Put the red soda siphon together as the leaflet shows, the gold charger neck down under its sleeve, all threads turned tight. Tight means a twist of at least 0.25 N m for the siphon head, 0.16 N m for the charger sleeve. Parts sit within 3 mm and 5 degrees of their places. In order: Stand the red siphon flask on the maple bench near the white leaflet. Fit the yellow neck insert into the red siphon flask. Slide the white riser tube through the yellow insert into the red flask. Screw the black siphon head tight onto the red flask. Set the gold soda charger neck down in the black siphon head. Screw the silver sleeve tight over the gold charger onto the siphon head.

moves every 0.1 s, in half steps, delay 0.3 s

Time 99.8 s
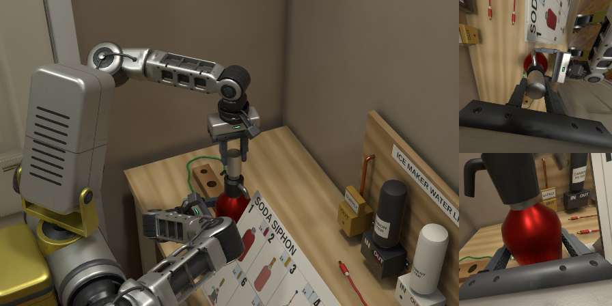C540 R502835587589524539540500408092e492786516 L499792586500600500404500473035e431739607

hold
hold
L500500500500534500500
L500500500500570500500
L500500500500596500500e505516509
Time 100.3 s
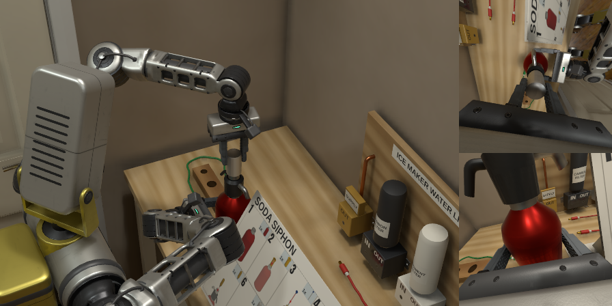C540 R502835587589524539540500408092e492786516 L499792586500600500404500473035e431739607

L500500500500610500500
L500500500500616500500e505518509
L500500500500618500500
L500500500500620500500
L498500501500620500500e507516508
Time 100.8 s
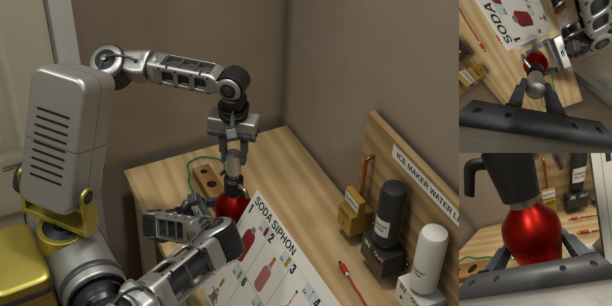C540 R502835587589524539540500408092e492786516 L500792586500600500408500538035e431743609

L498500501500618500500
L500500500500618500500
L500500500501618502500e506514503
L498500501502618499500
L498500501502620499500
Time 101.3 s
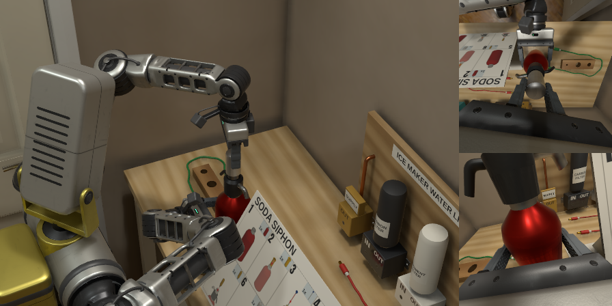C540 R502835587589523539540500408092e492786516 L500792586501600500494500600035e433748612

L499500503502620499500e505512502
L501500502502618499500
L501500502502618499500
L501500502502618499500e504510503
L499500503502618499500
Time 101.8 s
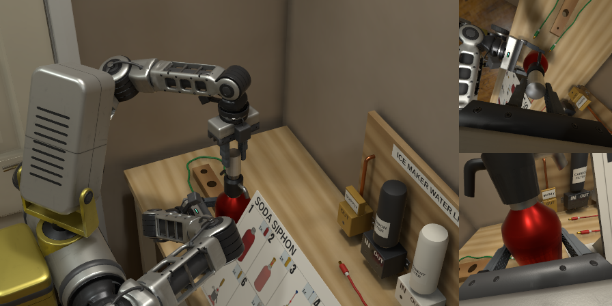C540 R502835587589524539540499408092e492786516 L500792585500600499588500548035e434752613

L501500502502618499500
L501500502502618499500e504510503
L501500502501620497500
L501500502499616498500
L501500502500602500500e502504499
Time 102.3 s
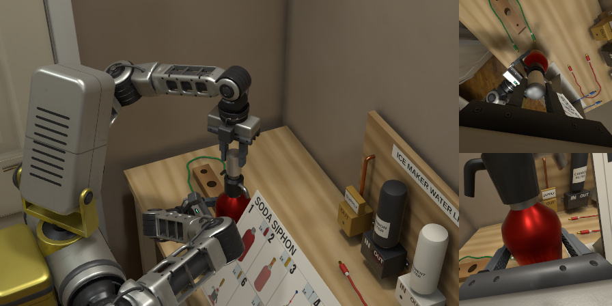C540 R502835587589524539540500408092e492786516 L499792585500600500582500442035e436756614

L502500499500584500510
L500500500500548500509
L501500502500516500500
hold
hold
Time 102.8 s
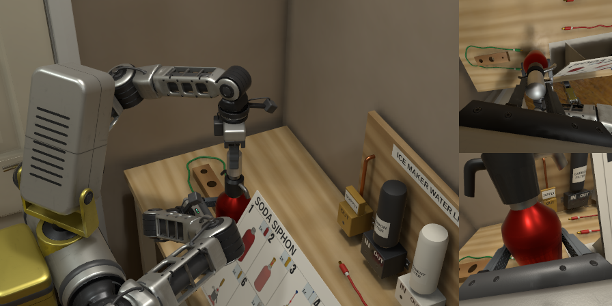C540 R503835587589524539540500408092e492786516 L499792586500600500497500400035e437758614

hold
L499500498500464500500
L499500498500424500500
L500500500500400500500e496490500
L500500500500388500500
L500498500502384499500e495486498
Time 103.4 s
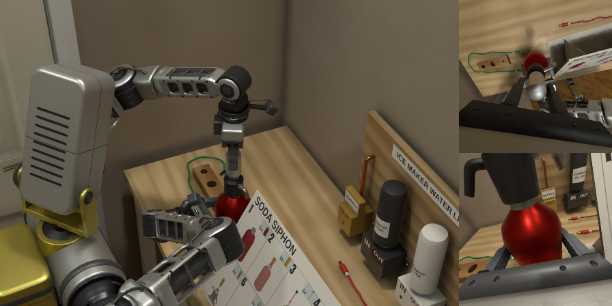C540 R502835586589524539540500408092e492786516 L499792586500600500500500400044e437759614

L500500500500382500500
L500500500500382500500e494484497
L500500500500382500500
L502500499500382500500
L500500500500380500500e495484496
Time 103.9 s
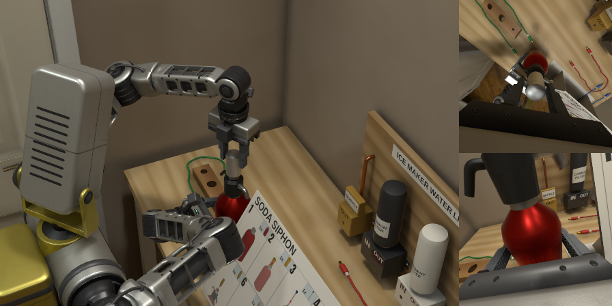C540 R502835586589524539540500408092e492786516 L499792586500600500586500449044e436756614

L500500500500380500500
L500500500500382500500
L500500500500382500500e494480494
L500500500500382500500
L500498500500382500500
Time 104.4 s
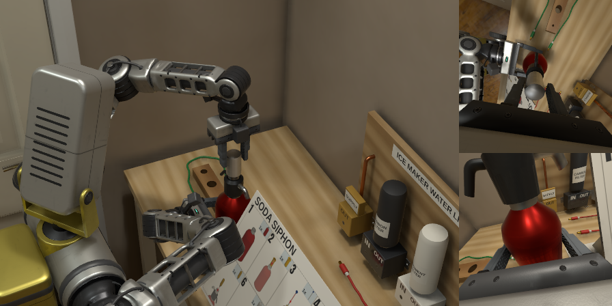C540 R502835586589524539540500408092e492787516 L500792586501600500583499556044e434752613

L500500500498382501500e494484494
L500500500500380500500
L500500500500380500500
L499500498500382500500e493480492
L500500500500382500500
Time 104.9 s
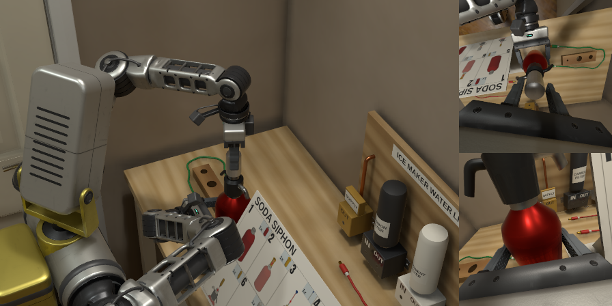C540 R502835587589524539540500408092e492786516 L500792586500600500487500599044e433747611

L500500500500382500500e493478488
L500500500500384500500
L500498500500394500500
L500500500500412500484e495484491
L500500500500450500500
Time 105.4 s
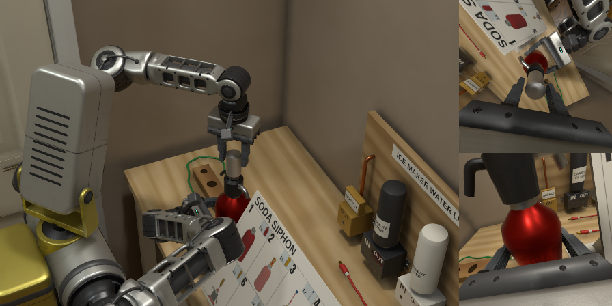C540 R502835587589524539540500408092e492786516 L499792586500600500405500531044e432742609

L500500500500484500500
hold
hold
hold
L500500500500524500500
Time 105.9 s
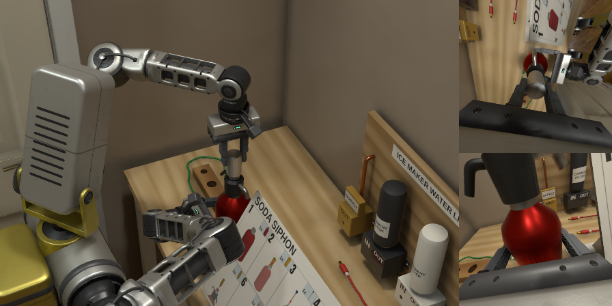C540 R502835587589524539540500408092e492786516 L499792586500600500405500468035e431739607

L500500500500552500500
L500500500500582500500e502512508
L500500500500604500500
L500500500500614500500
L500500500500616500500e505518509
